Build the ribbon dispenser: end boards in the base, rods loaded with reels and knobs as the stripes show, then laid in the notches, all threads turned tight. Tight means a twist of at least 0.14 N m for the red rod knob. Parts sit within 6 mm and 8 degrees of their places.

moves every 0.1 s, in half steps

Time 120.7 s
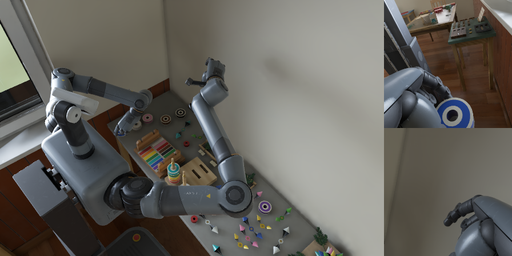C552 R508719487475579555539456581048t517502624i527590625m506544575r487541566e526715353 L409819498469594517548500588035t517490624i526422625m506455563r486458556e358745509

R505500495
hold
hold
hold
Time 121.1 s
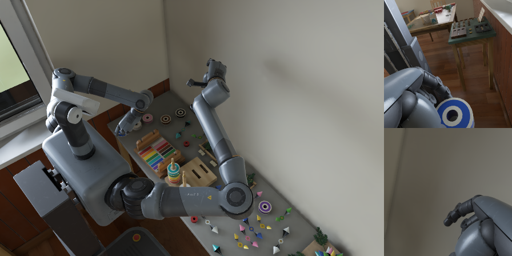C552 R510719485475579556539456581048t517502624i527590625m506544575r487541566e526715352 L411819498469593517548500588035t516490623i526422625m506455563r486458556e359746509

L502500498500498500500
L521496485500492500500
L545490472500484500500
L567484460500476500500
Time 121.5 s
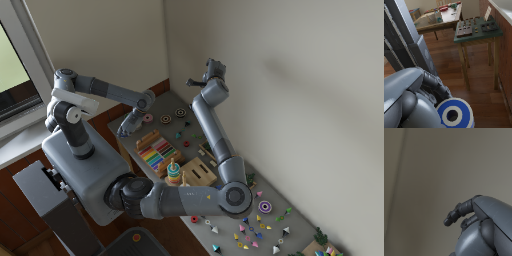C552 R509719486475579556539456581048t517502624i527590625m506544575r487541566e526715352 L415818495468594515542500591035t516490623i526422625m506455563r486458556e362747510

L581482450500468500500
L588482443500466500500
L590482443500464500500
L588482443500466500500
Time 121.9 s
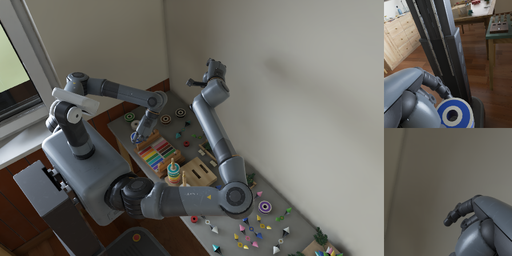C552 R510719486475579556539456581048t517502624i527590625m506544575r487541566e526715352 L434814482464593507518500598035t516490623i526422625m506455563r486458556e373753510

L587482445500466498500
L585482444500466498500e553510496
L585482446500466500500
L587482445500466500500
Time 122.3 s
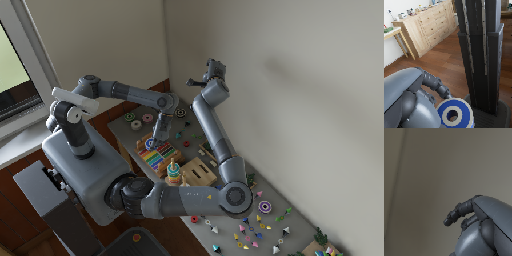C552 R509719486475579556539456581048t517502624i527590625m506544575r487541566e526715352 L453810469463593498493500600035t516490623i526422625m506455563r486458556e386756509

L587482445500466498500
L583490448500466498500
L572498454500470498500
L550510467500480498500
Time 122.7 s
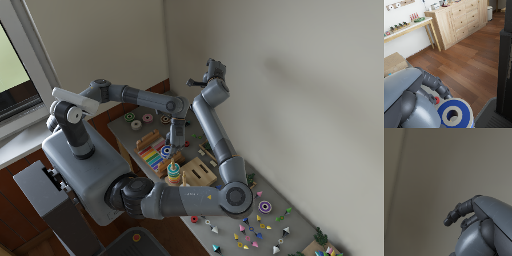C552 R510719486475579556539456581048t517502624i527590625m506544575r487541566e526715352 L471808457465593489469499595035t516490623i526422625m506455563r486458556e397760506

L529520480500488498500
L511516492500494498500
L502506500
hold
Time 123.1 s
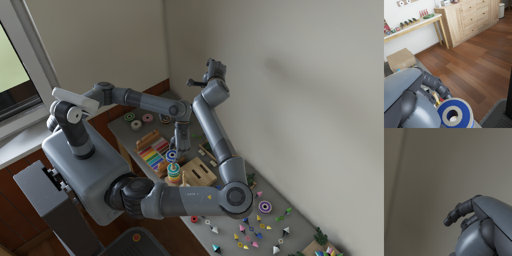C552 R509719486475579556539456581048t517502624i527590625m506544575r487541566e526715352 L475811455466593487464499593035t516490623i526422625m506455563r486458556e399761504

hold
L500506500
L498514498
L498524498502500500500e500502500
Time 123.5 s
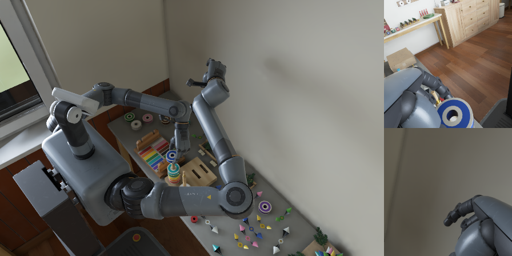C552 R509719486475579556539456581048t517502624i527590625m506544575r487541566e526715352 L475812455466593487464499593035t516490623i526422625m506455563r486458556e399762504

L500530500
L500534500
L498540498
L500544500
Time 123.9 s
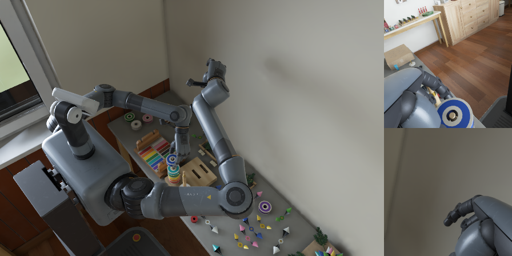C552 R509719486475579556539456581048t517502624i527590625m506544575r487541566e526715352 L474820455466593488464499593035t516490623i526422625m506455563r486458556e399764503

L500546500
L500546500
L500542500t503484499i499515498
L500534500t501495500i500505500
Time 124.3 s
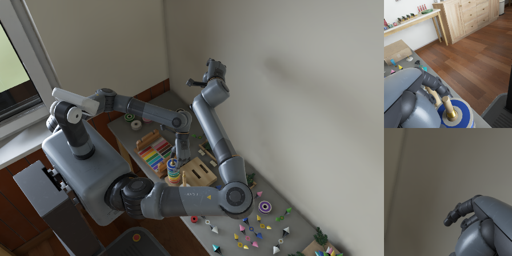C552 R509719486475579556539456581048t517502624i527590625m506544575r487541566e526715352 L475830455466593488464499593035t516490624i526421625m506455563r486458556e400768500

L498524500t500501500i500499500
L498512500t500501500i500499500
Lt500502500i500499500
Lt500502500i500498500
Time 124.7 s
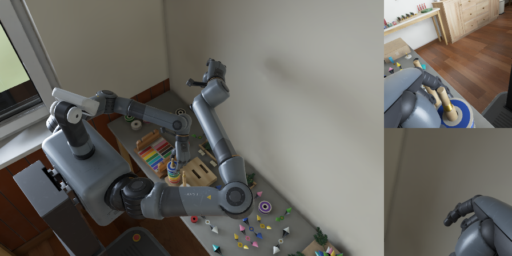C552 R509719486475579556539456581048t517502624i527590625m506544575r487541566e526715352 L474833455466593488464499593038t516492624i527419625m506455563r486458556e400769499

Lt500505500i501494500m500500502r500501502
Lt500507500i501491500m500501506r500501505
Lt501504500m500502507r500501505
Lt500502500m500501507r500501506
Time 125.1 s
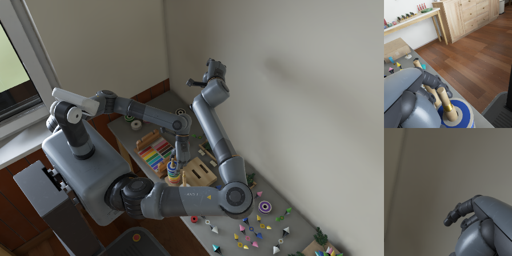C552 R509719486475579556539456581048t517502624i527590625m506544575r487541566e526715352 L474833455466593488464499593048t517498624i527411625m506456569r487459561e400769499

L500488500m500500506r500501505
L500464500r500501504
L500438500
L500418502500498500500t500499500r500500501e495464521
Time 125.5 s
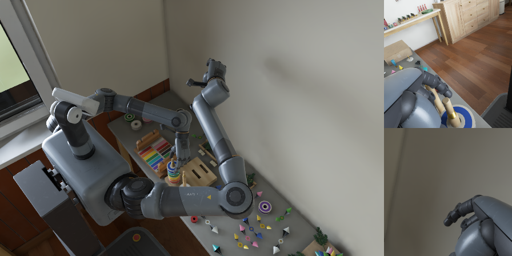C552 R510719486475579556539456581048t517502624i527590625m506544575r487541566e526715352 L474826455466593488464498593048t516498624i527410625m506456574r487460566e399767501

L503412509500494500500r500500501
L507426521498488500500
L511448536498480500500
L514470553498472500500
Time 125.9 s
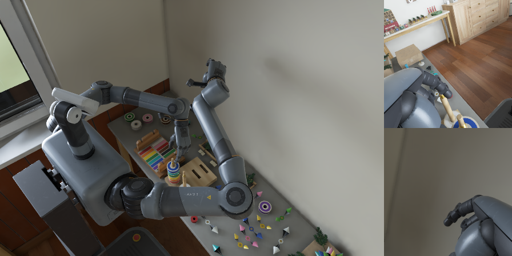C552 R509719486475579556539456581048t517502624i527590625m506544575r487541566e526715352 L476810459468594485455499589048t517497624i527410625m506456574r487460567e396760506

L517486563496466499500
L518492566496462499500
L518494566498462500500
L518496566498464500500
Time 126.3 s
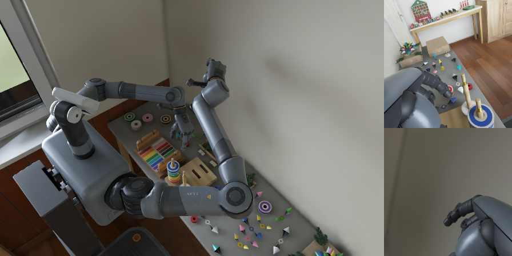C552 R509719486475579556539456581048t517502624i527590625m506544575r487541566e526715352 L480807471473593476435501576048t517497624i527410625m506456574r487460567e390759508

L519494564498464498500
L518494566498464498500e478486509
L516494565498462500500e481488507
L518494566498462500500e481494503
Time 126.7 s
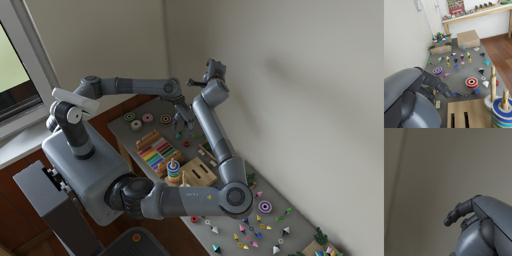C552 R509719486475579556539456581048t517502624i527590625m506544575r487541566e526715352 L485806487483593467414503552048t517497624i527410625m506456574r487460567e386757509

L517494563498462498500e483494504
L516494565498462498500
L511498562498462500500
L499508557498462500500
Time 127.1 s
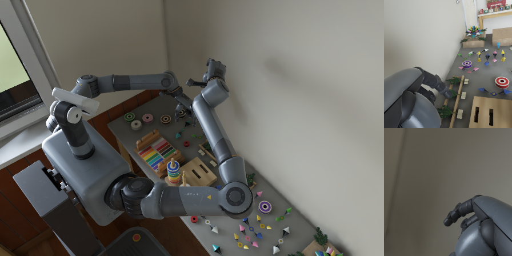C552 R509719486475579556539456581048t517502624i527590625m506544575r487541566e526715352 L489805501494592462403504525048t517497624i527410625m506456574r487460567e382756510

L484518550498462498500
L469528542498464498500
L460534538498464498500
L454538535498462498500
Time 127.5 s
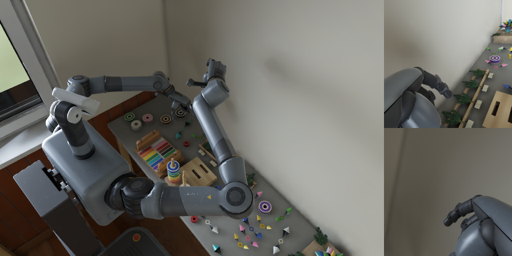C552 R509719486475579556539456581048t517502624i527590625m506544575r487541566e526715352 L484810511507591460400506496048t517497624i527410625m506456574r487460567e371756509

L454538535496462499500
L456540536496462499500e447488492
L456540536498462500500e451490490
L454540535498462500500
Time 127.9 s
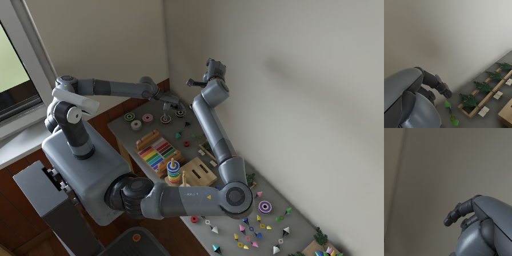C552 R509719486475579556539456581048t517502624i527590625m506544575r487541566e526715352 L474819520519590462406506467048t517497624i527410625m506456574r487460567e359755507

L454540535498462498500
L454538534498462498500
L454538534498462500500
L456540534498462500500
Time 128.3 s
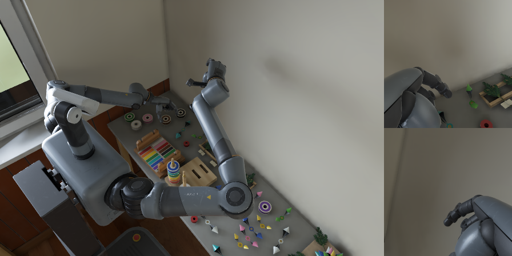C552 R509719486475579556539456581048t517502624i527590625m506544575r487541566e526715352 L465827528530590467419506442048t517497624i527410625m506456574r487460567e349758502

L458542534498462498500
L456540536498462498500
L456538536498462500500
L456538536498462500500
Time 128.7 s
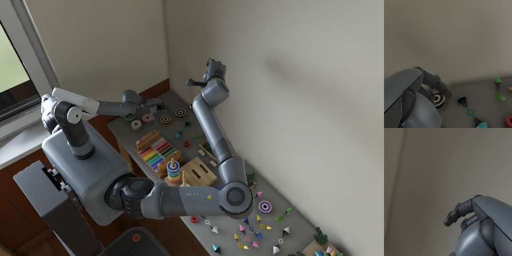C552 R509719486475579556539456581048t517502624i527590625m506544575r487541566e526715352 L456836536539589475439505421048t517497624i527410625m506456574r487460567e343769493

L458538534498464498500
L456540534498464500500
L458540534498462500500
L458540534498462500500
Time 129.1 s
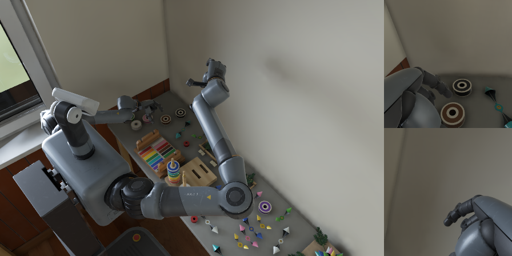C552 R509719486475579556539456581048t517502624i527590625m506544575r487541566e526715352 L446845544545588485463503407048t517497624i527410625m506456574r487460567e342781481

L456540534498462500500
L456540534498462500500
L458540534498462500500
L461538532498462498500
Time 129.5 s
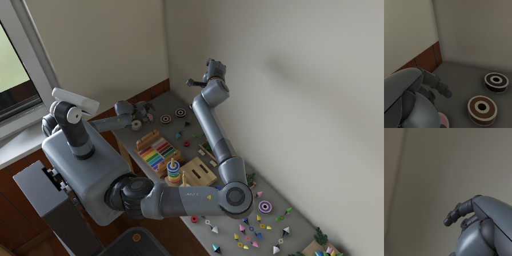C552 R509719486475579556539456581048t517502624i527590625m506544575r487541566e526715352 L437853552548587497491501400048t517497624i527410625m506456574r487460567e346791471

L463534531500464498500
L470530526500472500500
L479520517500480500500
L491508509500490500500
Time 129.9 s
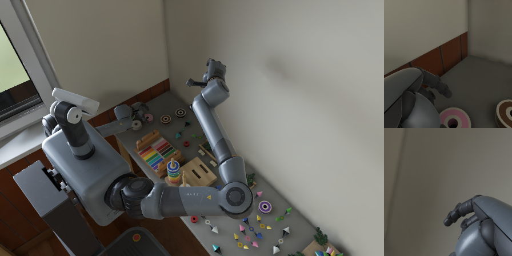C552 R509719486475579556539456581048t517502624i527590625m506544575r487541566e526715352 L430860558549587507513500401048t517497624i527410625m506456574r487460567e353797464

hold
hold
hold
hold
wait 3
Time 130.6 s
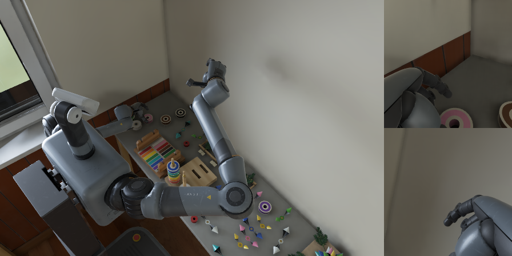C552 R509719486475579556539456581048t517502624i527590625m506544575r487541566e526715352 L430860559549587507514500401048t517497624i527410625m506456574r487460567e353797464

L502508498
L502518498t500498500i500502500
L500524500t500496500i499504500
L498526502t500496500
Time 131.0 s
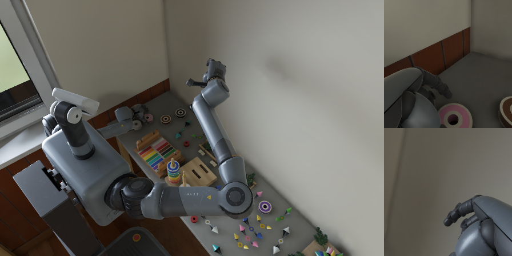C552 R509719486475579556539456581048t517502624i527590625m506544575r487541566e526715352 L430864559549587507514500401044t517495624i527413625m506456574r487460567e355798464

L500524500t500496500i499505500
L500518498t500496500i499505500
L500510500
Lt500497500i499505500
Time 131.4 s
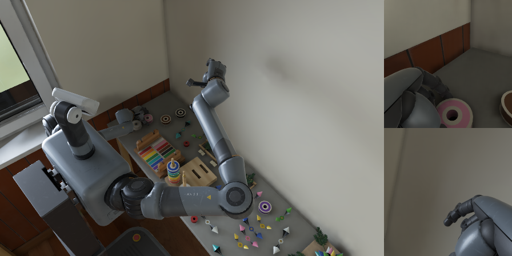C552 R509719486475579556539456581048t517502624i527590625m506544575r487541566e526715352 L430867559549587507514500401038t517492624i527418625m506456574r487460567e357799463

Li499505500
Lt500501500i500501500
Lt500494500i499506499m500500499r500500499
Lt501486499i499513498m500500497r500500497
L500496500t501479498i499518497
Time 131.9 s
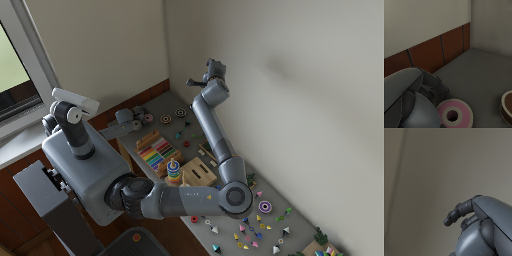C552 R509719486475579556539456581048t517502624i527590625m506544575r487541566e526715352 L430867559549587507514500401036t517491624i526421625m506456573r487460565e357799463

L500476500m500500497r500500497e483492505
L504450501t502479498i499520497m500500497r500500497e472486510
L518430499500506500500m500500497r500500497
L535418497500514500500m500500497r500500497
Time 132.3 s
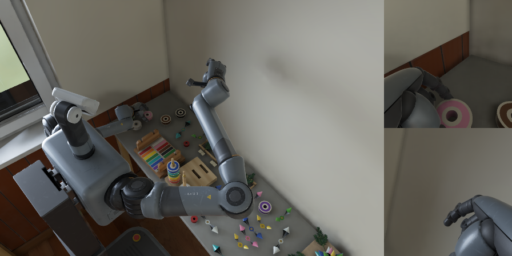C552 R509719486475579556539456581048t517502624i527590625m506544575r487541566e526715352 L432858559549587507513500401034t515490624i526421625m506456569r487460562e352796465

L551420496502520500500m500500497r500500497
L564424494502526500500
L560426489502530500500t504478497m500500497r500499498
L547426483502530500500e478458549
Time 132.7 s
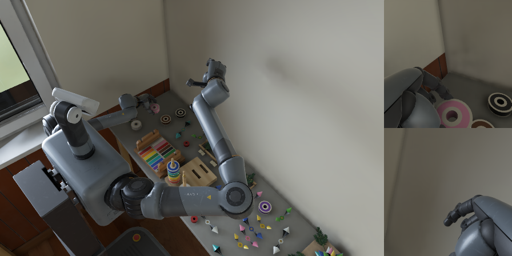C552 R509719486475579556539456581048t517502624i527590625m506544575r487541566e526715352 L443843557549587500497502400034t515490624i526422625m506456566r487460559e350791474

L525420471502532500500e459448544
L502418460502534500500t504479498i498520496m500499498r500499499
L485416451502536500500
L480414446502536500500
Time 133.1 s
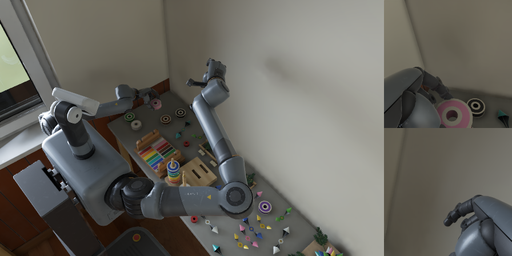C552 R509719486475579556539456581048t517502624i527590625m506544575r487541566e526715352 L446823548547588489469504405035t516490624i526421625m506455563r487458557e339778482

L478414446500536500500
L478418448500534500500
L483430455502528500500
L487446466500522500500
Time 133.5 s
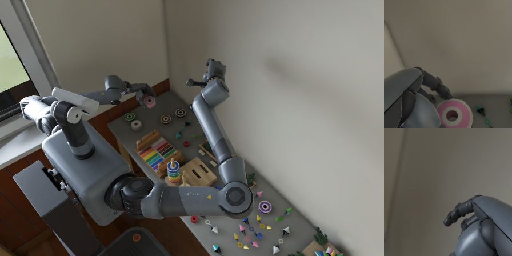C552 R509719486475579556539456581048t517502624i527590625m506544575r487541566e526715352 L441806536542588479447505415035t516490624i526421625m506455563r487458557e326760485

L493470483500514500500
L497490495
hold
hold
